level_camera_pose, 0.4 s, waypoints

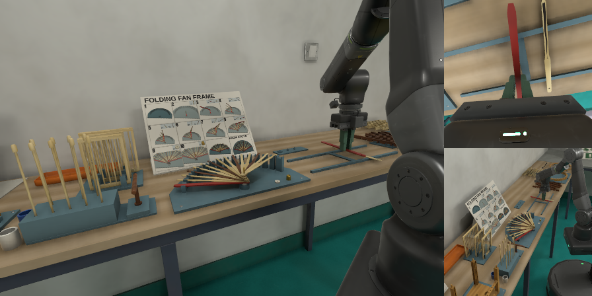R 435 221 722, 0 100 1, 98 0 22, 12. Base. Camera 266, -2 27 96, 100 6 0
R609555431500600501598500522012 B500500500

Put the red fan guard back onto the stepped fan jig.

R576547416501600501598499480009
